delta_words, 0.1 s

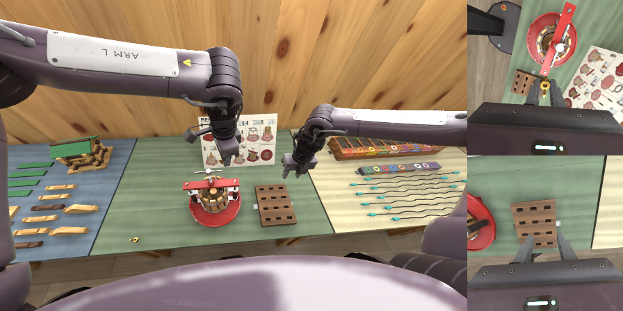R 237 558 334, 0 100 0, 100 0 8, 44. L -27 405 300, 0 100 0, -35 0 94, 17. Base. Camera 779, 0 79 62, 100 0 0

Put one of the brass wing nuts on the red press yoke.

R left 1 L right 21 down 31 away 10 ccw 6 close 17 B500500500
